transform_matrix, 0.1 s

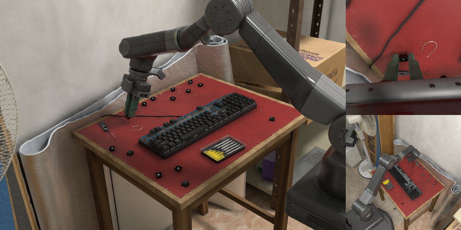R 746 181 35, 6 36 -93, -99 16 0, 18. Base. Camera -246 918 710, 63 -60 -49, -71 -71 -5
matrix: -0.147 -0.987 0.060 0.746 -0.921 0.159 0.355 0.181 -0.360 -0.003 -0.933 0.035; gripper: 0.018
base: 0.000 0.000 0.000

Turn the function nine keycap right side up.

matrix: -0.158 -0.987 0.012 0.744 -0.984 0.159 0.078 0.158 -0.079 0.001 -0.997 0.042; gripper: 0.015
